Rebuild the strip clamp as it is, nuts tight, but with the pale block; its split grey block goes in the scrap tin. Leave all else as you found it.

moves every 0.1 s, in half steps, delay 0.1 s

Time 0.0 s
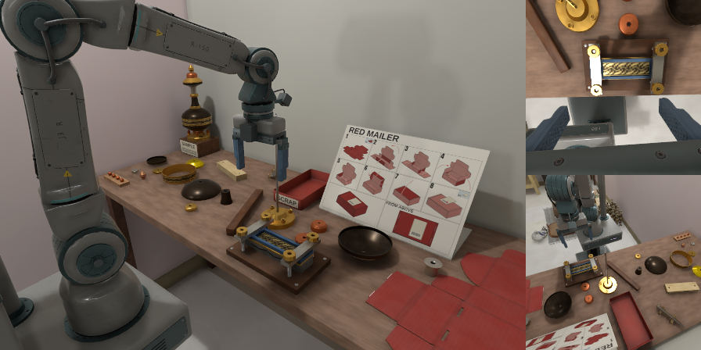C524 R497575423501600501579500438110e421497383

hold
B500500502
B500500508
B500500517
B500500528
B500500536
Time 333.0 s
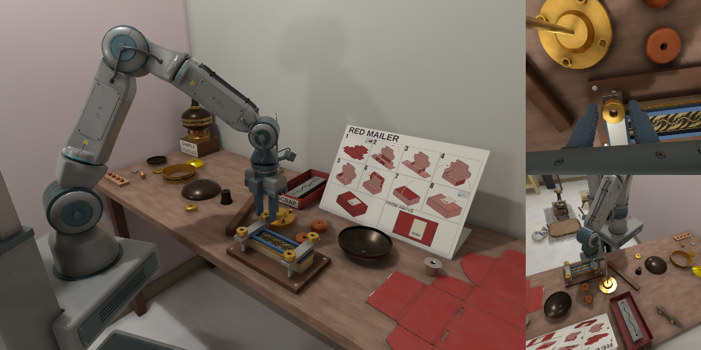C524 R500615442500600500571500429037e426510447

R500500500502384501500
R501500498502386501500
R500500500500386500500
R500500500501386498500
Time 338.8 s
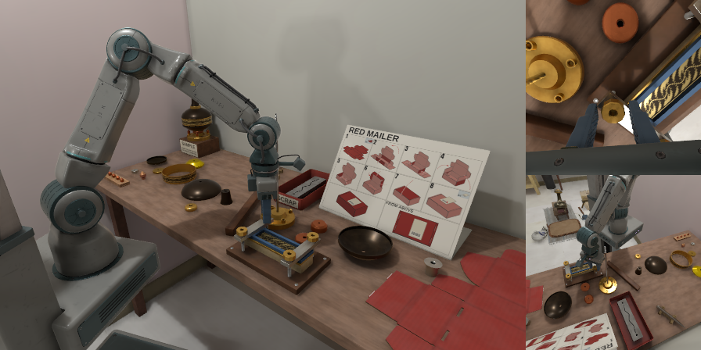C524 R500615441500600500519500402037e426511452

R500500500500386500500
R500500500500384500500
R500500500502384501500
R500500500502384501500
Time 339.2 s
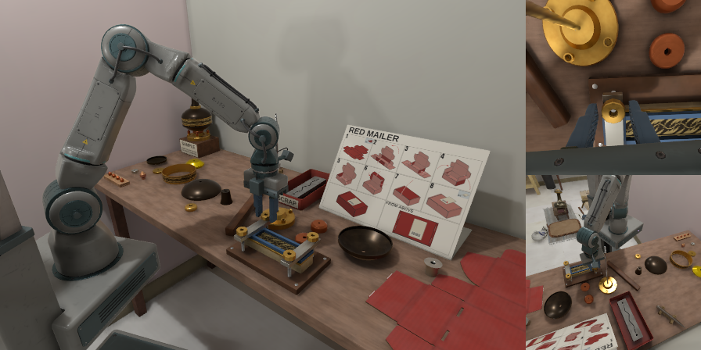C524 R500615441500600500584500445037e426509445

R500500500502386501500
R500500500500386500500
R500500500501386498500
R500500500502386499500e499498481
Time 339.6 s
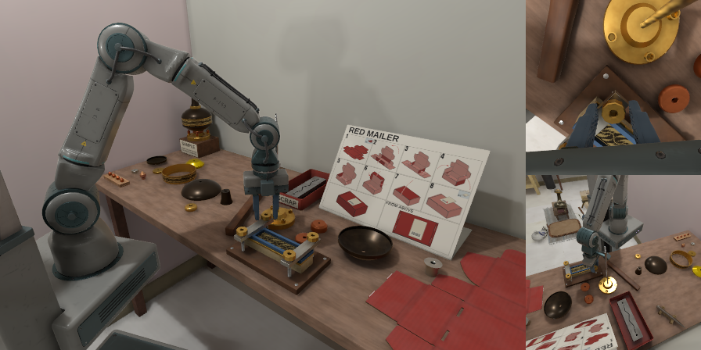C524 R500615441499600500599501512037e427508440

R500500500502386501500
R500500500500384500500
R500500500500384500500
R498500499502408501500
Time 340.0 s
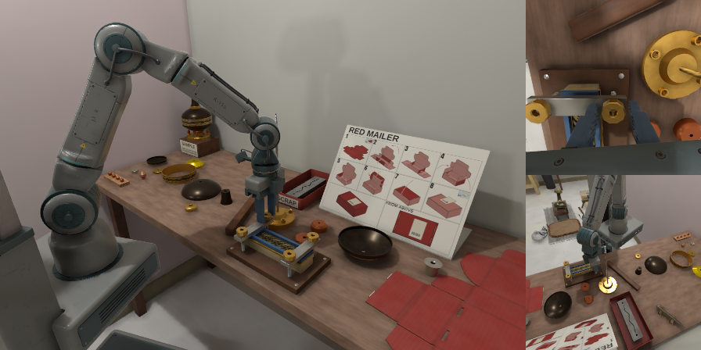C524 R500615441500600500553500585037e427508436

R500500500502452501500
R500498500500486500500
hold
R500500500
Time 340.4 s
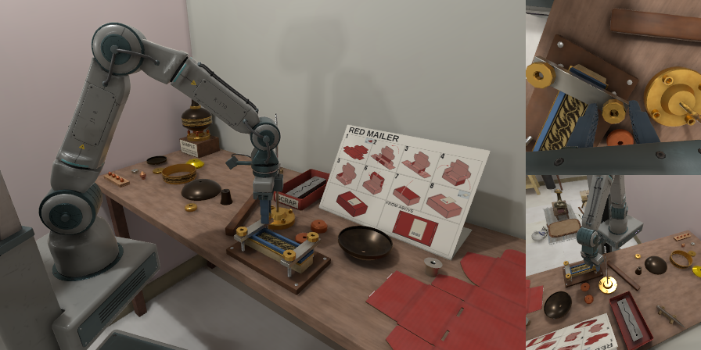C524 R500615441500600500513500599037e428507433

hold
hold
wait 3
R500502500500500500462
hold
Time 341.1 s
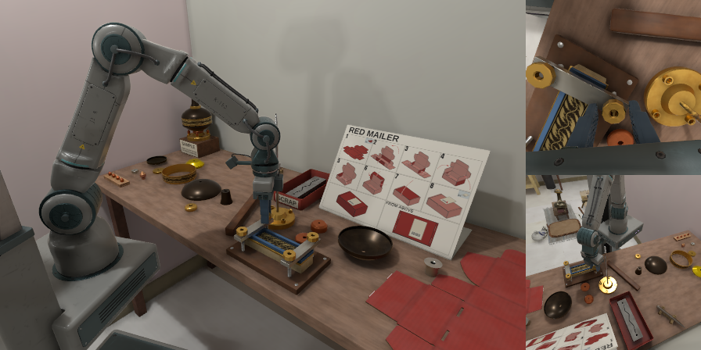C524 R500615441500600500514500599037e428507433

R500500500
hold
R501500498500524500500
R501500498500566500500
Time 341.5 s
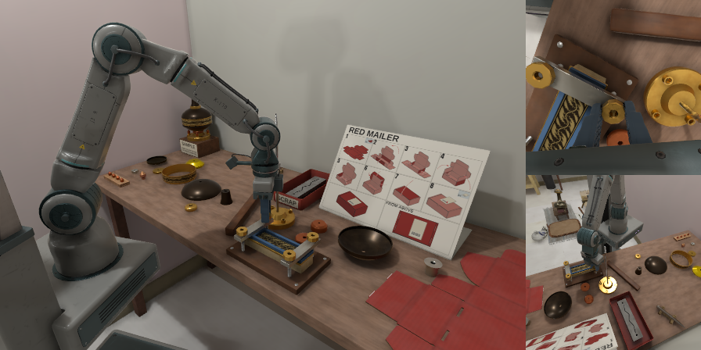C524 R500616441500600500514500599026e428507433

R500500500500600500500
R500500500498614499500
R500500500498616499500
R500500500498616499500
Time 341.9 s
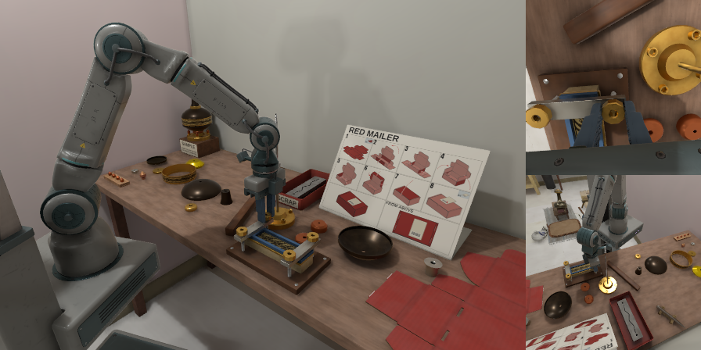C524 R500616441500600501566500575026e427508436

R501500498498614501500
R501500498498614501500e499504533
R501500498498614501500
R501500498498616501500
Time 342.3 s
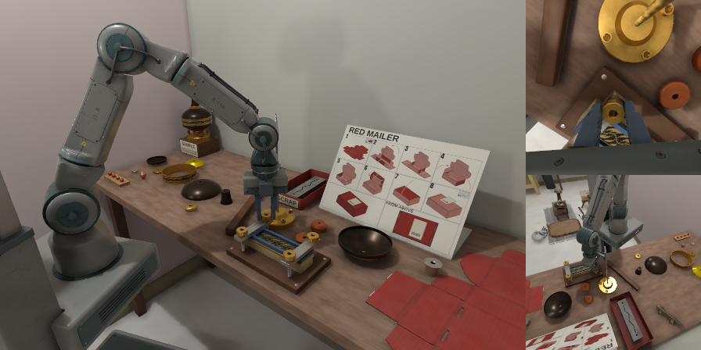C524 R500616441501600501600500495026e427508441

R499500498498616501500
R499500498498616501500
R499500498498614501500
R498500499498614501500
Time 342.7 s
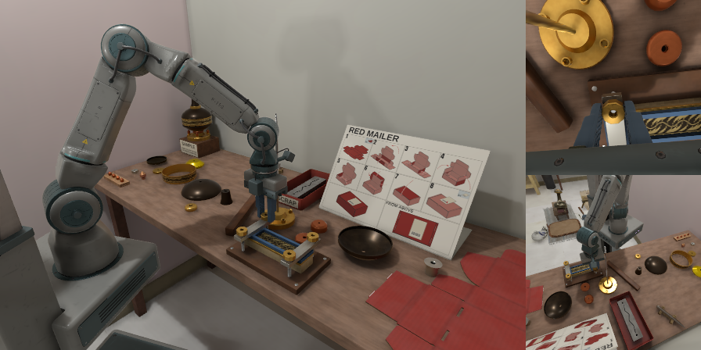C524 R500616441501600501566500425026e426509446

R498500499499616504500
R498500499499616504500e502518544
R499500498499614502500
R499500498498614501500
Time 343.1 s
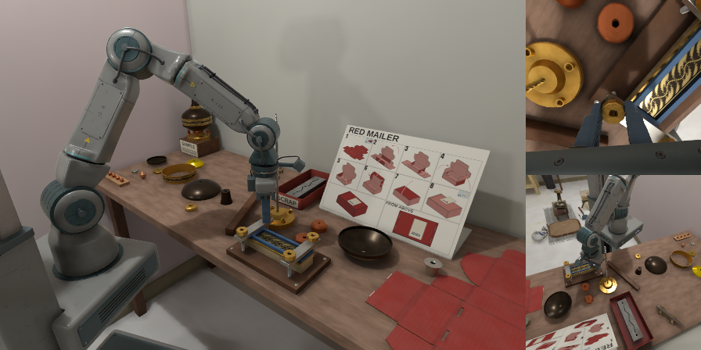C524 R500616441501600501492501400026e426511453

R499500498498616501500
R499500498499616502500
R499500498499612502500
R498500499499606502500e505528549
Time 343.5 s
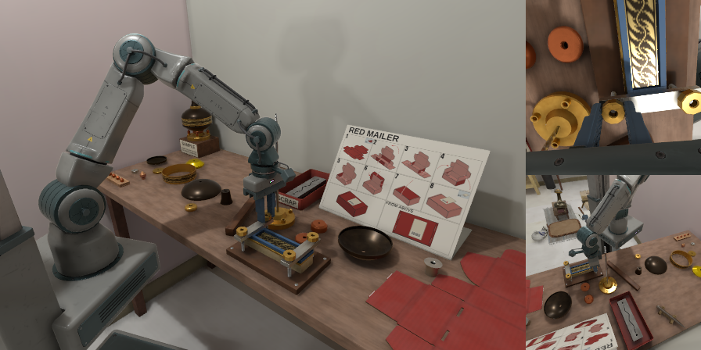C524 R500616441501600501430501429026e425515461

R498500499499584502500
R500500500499550504500
R499500498499522502511
hold
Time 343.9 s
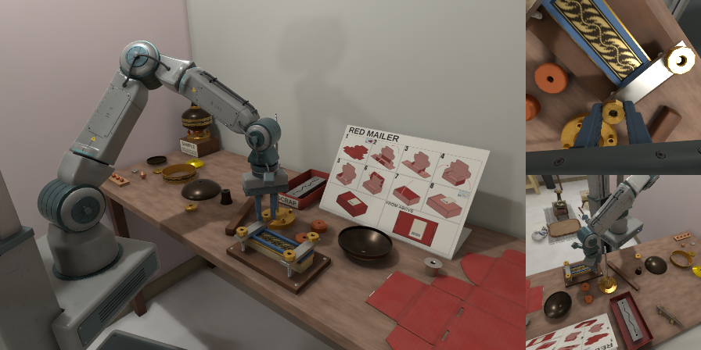C524 R500616441501600500402501479026e425519469

hold
R500500500
R499500502499478502500
R500500500499438502500
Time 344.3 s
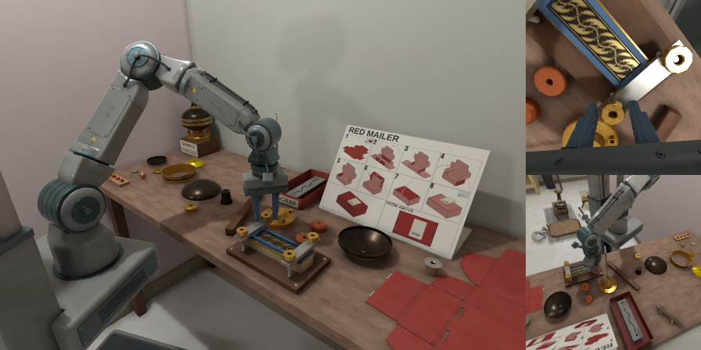C524 R500616441501600500402501482037e426519469

R500500500500406500500
R500500500502392501500
R499498502502390501500
R502498501500392500500
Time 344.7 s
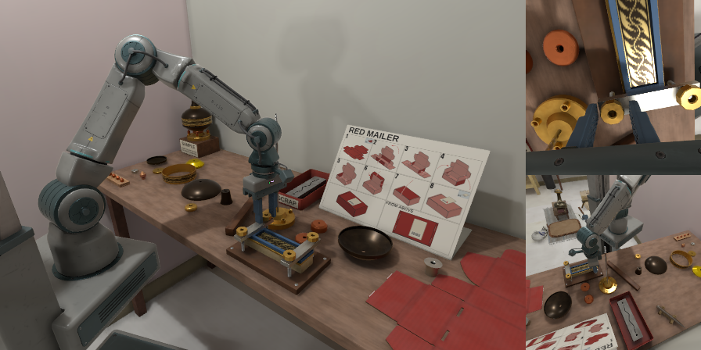C524 R500616441500600500432500427037e426515462

R500500500500392500500
R500500500500392500500e501488467
R500500500502392501500
R500500500502392501500
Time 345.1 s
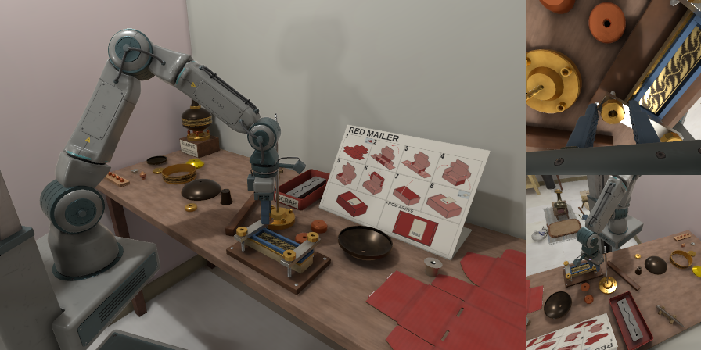C524 R500616441500600500501500400037e426512455

R501500498502392501500
R500500500500392500500
R500498500500392500500
R498500499500392500500
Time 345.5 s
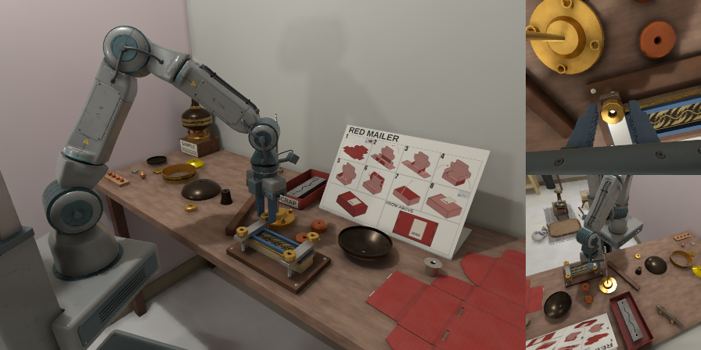C524 R500616441500600500569500427037e426510448

R500500500502392501500
R500500500502392501500
R500500500502392501500e501496482
R500500500500392500500
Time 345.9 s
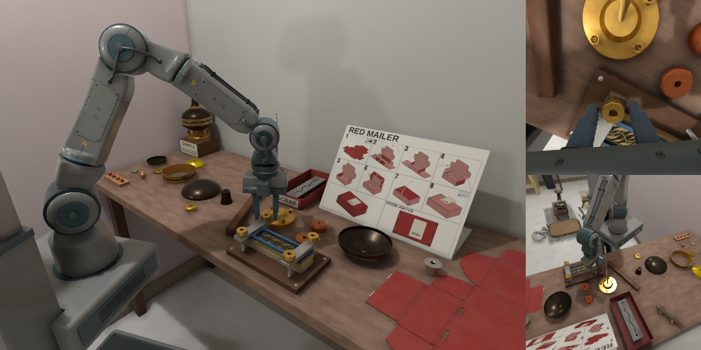C524 R500616441500600500600500494037e427508442

R499500502500392500500
R500500500502392501500
R501500498502414501500
R500500500500454500500
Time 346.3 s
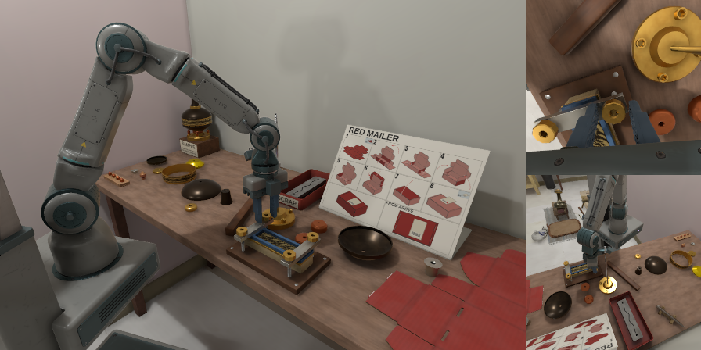C524 R500616441500600500577500563037e427508438

R500500500500486500500
hold
hold
R500500500500502500462
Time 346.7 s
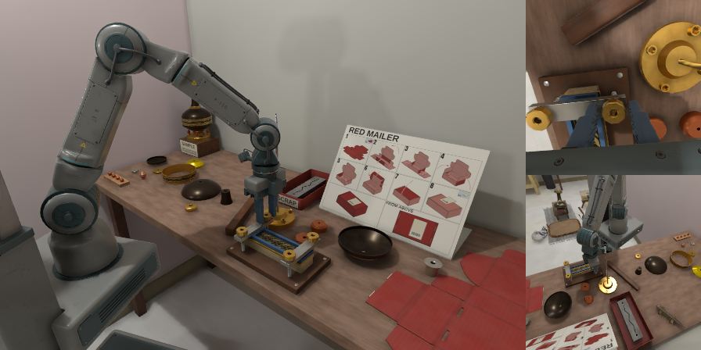C524 R500616441500600500569500572037e428508437

hold
R498498499500500500500
hold
R498500499500508500500
R498500499500544500500
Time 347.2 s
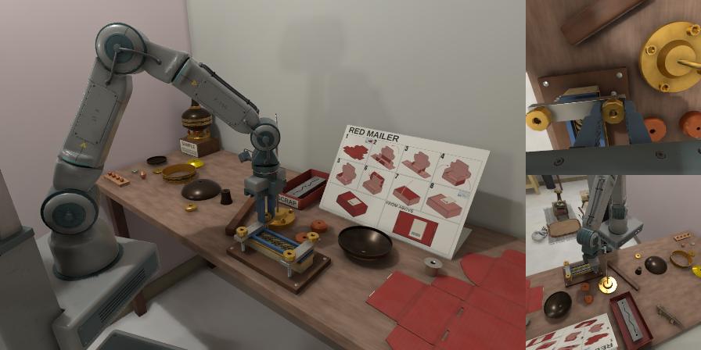C524 R500616441500600500569500572026e428508437

R498500499500586500500
R498500499498610499500
R498500499498616499500
R500500500498614499500
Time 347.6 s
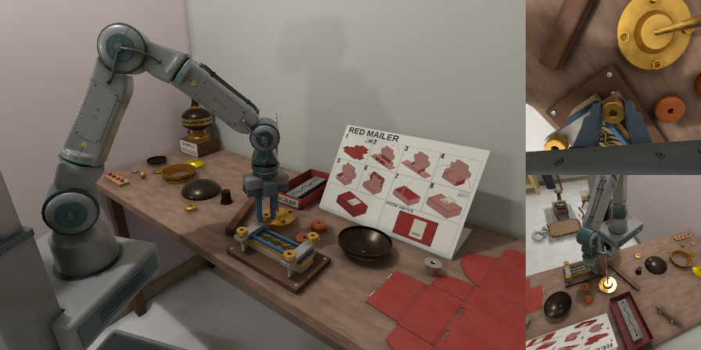C524 R500616441500600500595500531026e427508439

R500500500498614499500
R500500500498616499500
R500500500498616501500e497508539
R500500500498616501500
